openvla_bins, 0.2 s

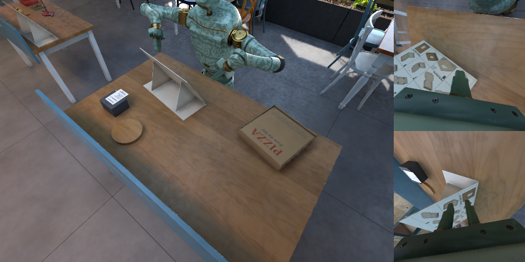R -262 -548 1355, 5 99 13, 50 -14 86, 26. L 103 -316 1202, -53 28 80, 63 77 14, 0. Base. Camera 924, 0 -60 -80

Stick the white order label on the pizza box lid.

128 128 128 128 128 128 61 128 128 128 128 128 128 0 130 107 128
